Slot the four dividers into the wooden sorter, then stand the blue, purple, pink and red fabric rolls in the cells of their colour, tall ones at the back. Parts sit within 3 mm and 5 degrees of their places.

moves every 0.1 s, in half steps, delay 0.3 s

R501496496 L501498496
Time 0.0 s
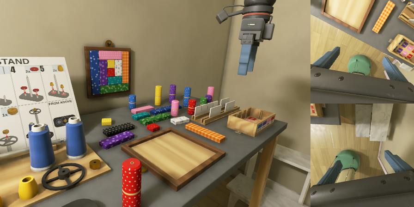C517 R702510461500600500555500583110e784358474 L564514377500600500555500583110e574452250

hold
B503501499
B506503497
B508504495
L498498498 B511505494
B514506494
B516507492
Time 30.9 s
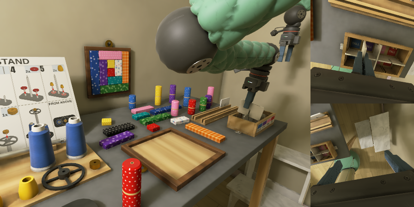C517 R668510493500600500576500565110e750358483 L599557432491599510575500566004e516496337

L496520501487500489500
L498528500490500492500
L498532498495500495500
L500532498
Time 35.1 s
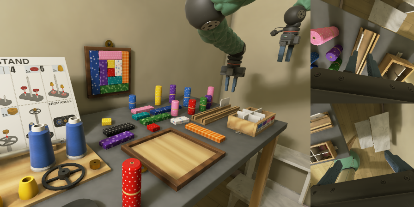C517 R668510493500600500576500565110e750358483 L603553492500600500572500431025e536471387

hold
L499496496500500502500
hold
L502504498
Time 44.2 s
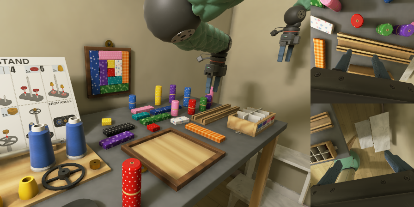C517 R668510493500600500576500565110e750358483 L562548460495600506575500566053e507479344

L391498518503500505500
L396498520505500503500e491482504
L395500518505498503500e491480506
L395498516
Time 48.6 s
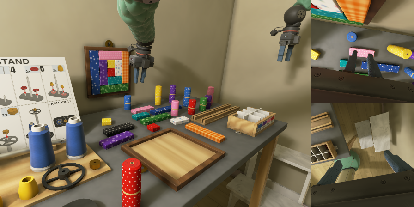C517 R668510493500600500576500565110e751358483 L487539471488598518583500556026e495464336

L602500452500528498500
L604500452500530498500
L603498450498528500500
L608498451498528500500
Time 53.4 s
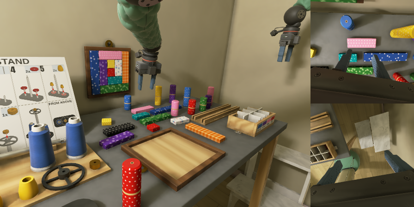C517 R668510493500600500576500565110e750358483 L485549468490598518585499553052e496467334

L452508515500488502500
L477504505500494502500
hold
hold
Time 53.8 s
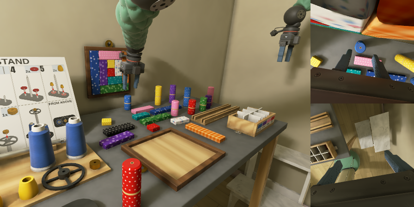C517 R668510493500600500576500565110e750358483 L469551475487598516576500565052e500467344

hold
hold
hold
hold
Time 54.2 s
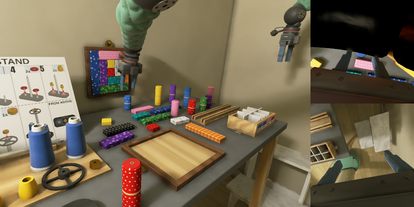C517 R668510493500600500576500565110e751358483 L468552475486598516575500566052e500467344

L502498498
L502498498
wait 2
L499510496
L499524496
L502536498
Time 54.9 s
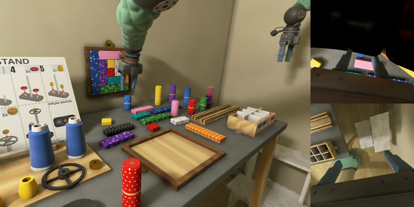C517 R668510493500600500576500565110e751358483 L468552475486598516576500566052e500468344

L502540498
L499536496
L499522496e521508530
L501510496
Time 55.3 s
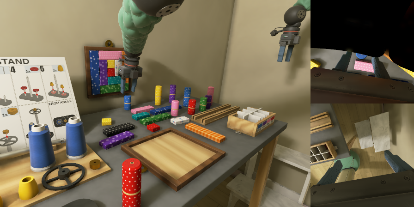C517 R668510493500600500576500565110e751358483 L468558475487598516576500565052e503471346

hold
hold
L502496498500498500474
hold
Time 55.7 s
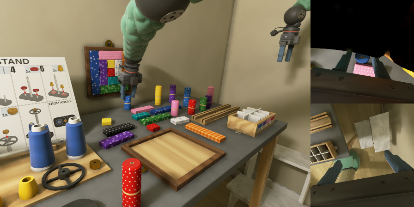C517 R668510493500600500576500565110e751358483 L468563475486598516576500566052e504472347

hold
hold
hold
hold
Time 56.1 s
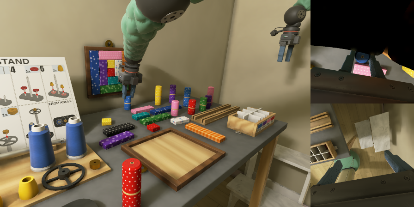C517 R668510493500600500576500565110e751358483 L468563475486598515575500566035e504472347

L499486496
L501466496
L507442494502502500500
L518418490500504500500
L533408482500508500500e478468483
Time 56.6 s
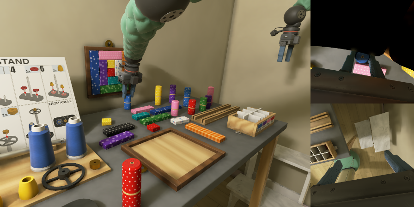C517 R668510493500600500576500565110e751358483 L468559475486598516575500566035e503471346

L556418475500510500500e476472477
L574436467500514498500e481484471
L590458463500516498500e488498472
L596478460500518498500e494508473
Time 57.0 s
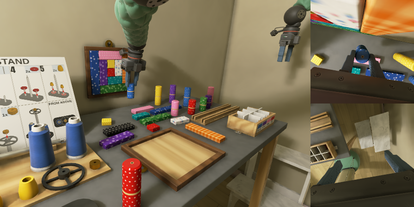C517 R668510493500600500576500565110e751358483 L476543472486598517578500562035e496464338

L599492457500520498500e497512478
L599498457500520500500e498508482
L601500457500518500500
L599500459500518498500
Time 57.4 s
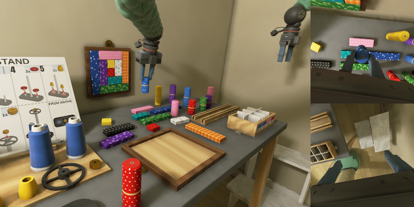C517 R668510493500600500576500565110e751358483 L496537464489598518586500551035e492464328

L599500457500518498500
L599500457500520500500
L599500457498520500500e504510499
L599500457498518498500e505508505
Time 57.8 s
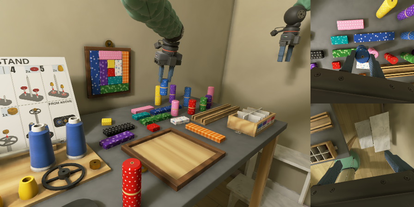C517 R668510493500600500576500565110e750358483 L520537454492598520593500537035e491466322

L599498459500518498500e507512505
L599498459500518498500e510518508
L599496457500520500500e510518510
L599498457500520500500e511516512
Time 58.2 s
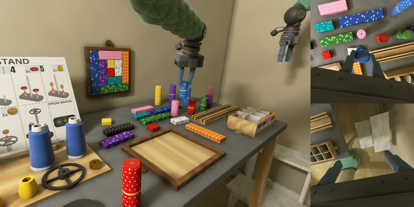C517 R668510493500600500576500565110e750358483 L539538446495598520597500525035e492468320

L599498457500518500500e512516516
L599498457500518500500e512518518
L597498458500518498500e515520521
L597498458500518498500e518522525
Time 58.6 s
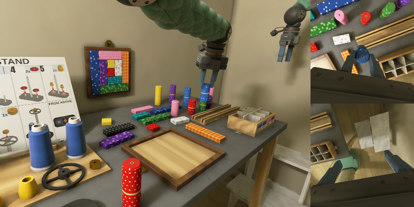C517 R668510493500600500576500565110e750358483 L562537437497598521599500511035e493471321

L597500458500518500500e521522528
L597504458500518500500e524524532
L596508460500518500500e526528533
L580516465500516500500e525528529
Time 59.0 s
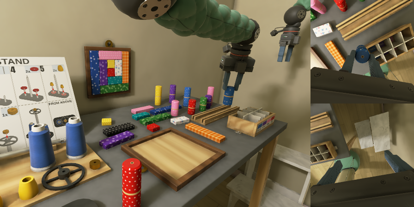C517 R668510493500600500576500565110e750358483 L583538428500598521600500497035e497476325

L552520476500510498500
L526516486500506498500
L508508492
hold
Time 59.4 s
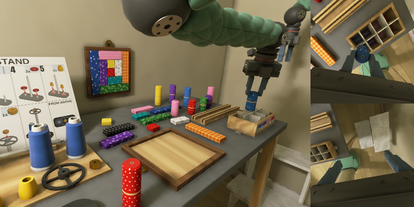C517 R668510493500600500576500565110e750358483 L600541422503598521599500486035e502481330

hold
hold
L502510498
L501528496
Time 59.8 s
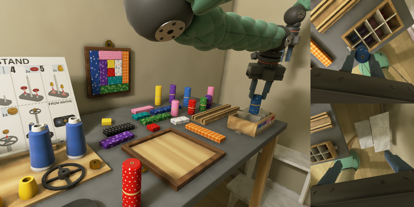C517 R668510493500600500576500565110e750358483 L601543421504598521599500485035e502482330

L501548496
L499562496
L499558496e514520497
L500546498e511514502
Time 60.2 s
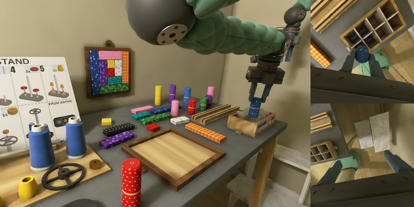C517 R668510493500600500576500565110e750358483 L601549421504598520599500485035e504485328

L500530498
L500516498500500500517
hold
hold
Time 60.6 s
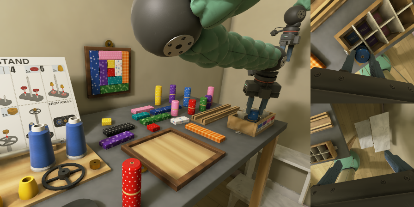C517 R668510493500600500576500565110e750358483 L601560421504598521599500485035e506489327

L501498496
hold
hold
hold
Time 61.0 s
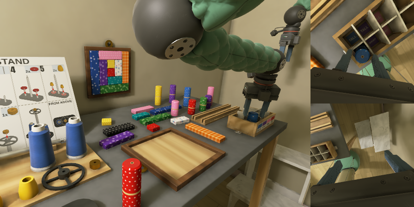C517 R668510493500600500576500565110e750358483 L601561421504598520599500485052e506489327

hold
L498478500
L494456508
L478442530498500500500
L464440551496500501500
L452456570494500501500e493458551
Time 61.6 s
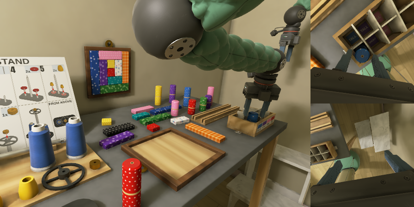C517 R668510493500600500576500565110e750358483 L601558421504598521599500485052e505488327

L445476582494500501500e498462556
L443486585494500501500e506472552
L442490587494500501500e510476553
L441490585494500501500e514478554
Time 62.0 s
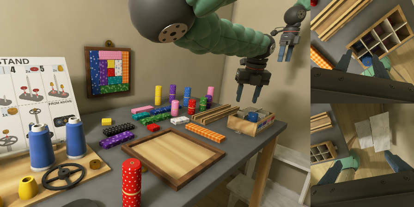C517 R668510493500600500576500565110e750358483 L592548434503598517599500485052e503479337

L443490583494500501500e516480554
L441490585494500501500e521480559
L443492585494500501500e526482562
L441492585495500503500e529482563
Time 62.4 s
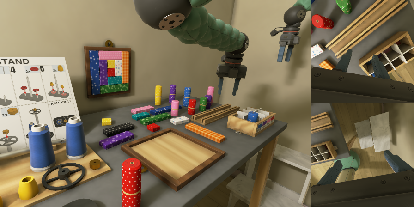C517 R668510493500600500576500565110e750358483 L580546454502599512599500485052e505474347

L440490587495500503500e534482568
L443490585494500501500e538482567
L442490587496500501500e545482574
L443492583496500501500e550482575
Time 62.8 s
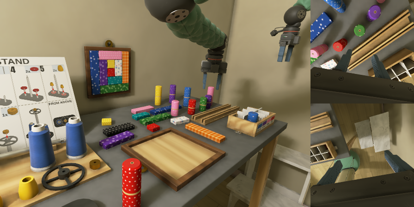C517 R668510493500600500576500565110e750358483 L567545474501600507599500484052e510469360

L446490578496500501500
L457492563497500503500
L470494542
L486494518498500502500
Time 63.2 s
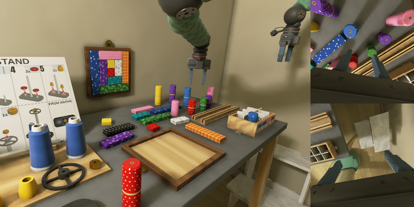C517 R668510493500600500576500565110e750358483 L554544493501600502599499484052e518465373

L495496503
hold
hold
hold
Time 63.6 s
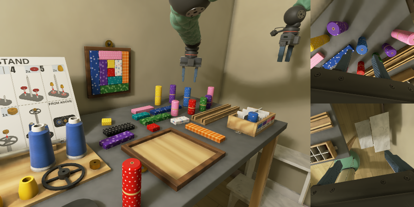C517 R668510493500600500576500565110e750358483 L549543501500600500599500484052e523463379

hold
L501514496
L501530496
L499546496
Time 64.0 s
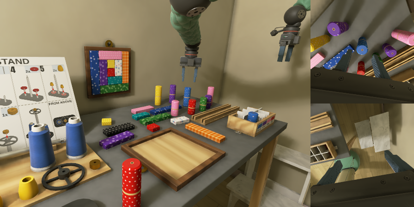C517 R668510493500600500576500565110e750358483 L549543501500600500599500484052e523463379

L500550498
L501546496
L502528498
L500512498
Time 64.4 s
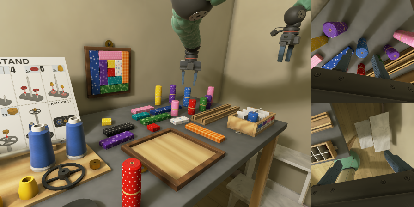C517 R668510493500600500576500565110e750358483 L549552501500600500599500484052e526468379

hold
hold
L501496496502500500474
hold
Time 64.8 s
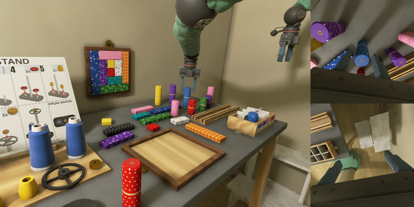C517 R668510493500600500576500565110e750358483 L549558501500600500599500484052e528470379

L499496496
Le519496520
hold
hold
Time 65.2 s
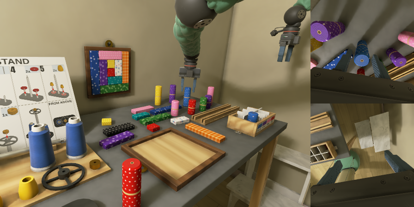C517 R668510493500600500576500565110e750358483 L549558501500600500599500484036e527470379

L501494496
L501476496
L499452496
L501422496
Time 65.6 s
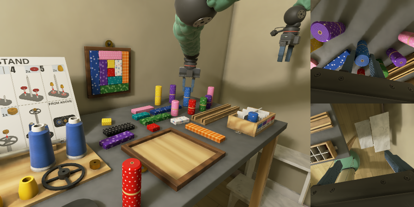C517 R668510493500600500576500565110e750358483 L549558501500600500599500484035e527469379

L506402490e486462509
L518406469e474464496
L533420445e467476479
L544454422e471500470
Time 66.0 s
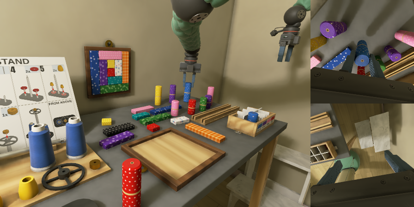C517 R668510493500600500576500565110e750358483 L549545501500600501599500484035e522463377

L553478410e473512461
L558494405e479518462
L558500405e481518463
L558502405e484520465
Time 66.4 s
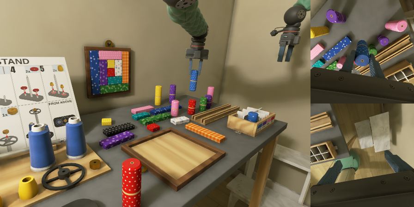C517 R668510493500600500576500565110e750358483 L557532488500600501599501484035e511461367

L558502405e486520466
L560500404
L558500405
L558502403
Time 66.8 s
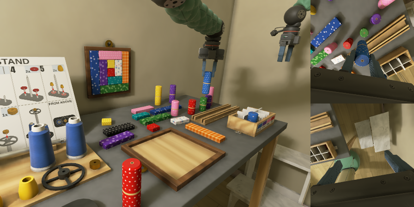C517 R668510493500600500576500565110e750358483 L569532468500600501599500484035e505464357

L560502402e494518473
L557506407
L554512414
L540520433
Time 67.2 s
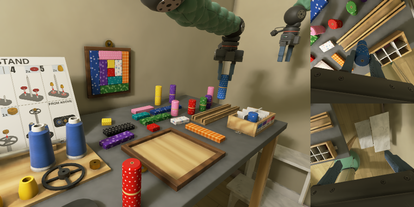C517 R668510493500600500576500565110e750358483 L582532447500600501599500484035e502467348

L523522458
L512514481
L505504493
hold
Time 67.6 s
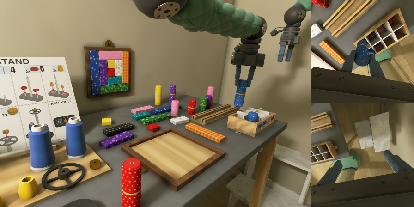C517 R668510493500600500576500565110e750358483 L592535431500600501599500484035e502473343

hold
hold
hold
L499496496
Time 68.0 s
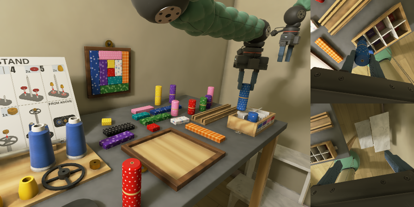C517 R668510493500600500576500565110e750358483 L593537430500600500599500484035e502473343

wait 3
L501512496
L501528496
L501548496
L500560498e515522501
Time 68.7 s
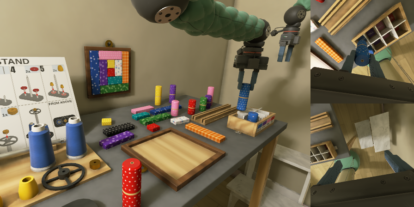C517 R668510493500600500576500565110e750358483 L593538430500600500599500484035e502474342

L500560498e515522503
L500546498e513520501
L499530496e511516502
L499514496500500500517e507508505
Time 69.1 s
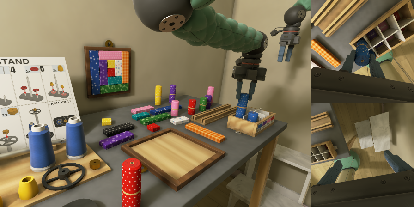C517 R668510493500600500576500565110e750358483 L593550430500600500599500484035e505478341

L499506496
hold
hold
hold
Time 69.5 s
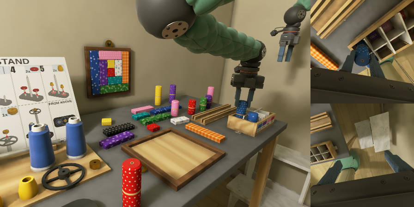C517 R668510493500600500576500565110e750358483 L593555430500600500599500484052e506480341

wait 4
L500478498
L498456502
L495438524
L488432548500504500500
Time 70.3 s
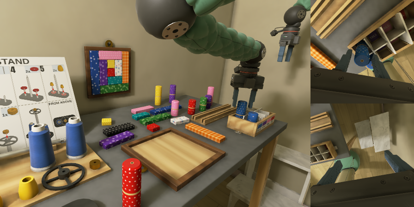C517 R668510493500600500576500565110e750358483 L593555430500600500599500484052e505480341

L482456574500506500500
L478486593500506500500e522478563
L477506597500508500500e532484567
L475510598502508500500e535490564
